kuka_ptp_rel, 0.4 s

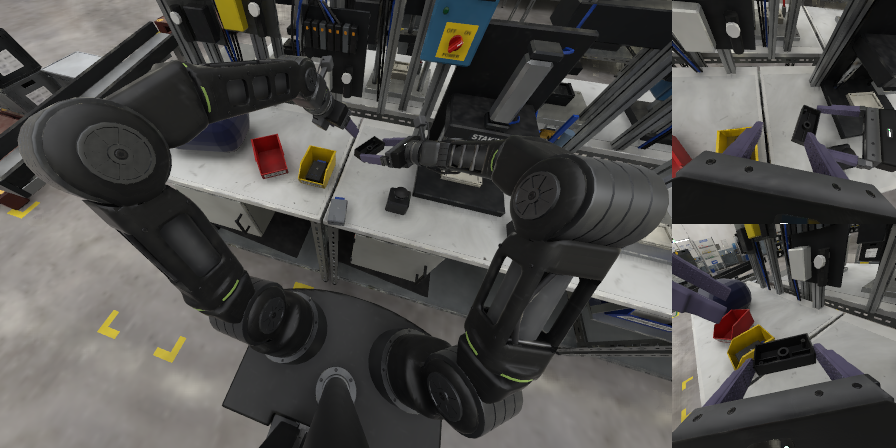R joints -30 37 -25 99 83 38 62, 639 70 167, 44 74 -51, 86 -50 0, 99. L joints -1 7 6 105 -14 34 168, 609 175 252, 59 -22 -78, -35 -94 0, 71. Torso joints 596. Camera 37 21 688, 48 15 -86, 30 -95 0

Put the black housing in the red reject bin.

R: PTP_REL {A1 -0.14, A2 8.02, A3 0.70, A4 -13.38, A5 -8.05, A6 7.41, A7 8.23}
R: GRIP(93.2)
L: PTP_REL {A1 -2.22, A2 7.74, A3 -1.54, A4 -3.40, A5 -4.05, A6 -3.07, A7 4.30}
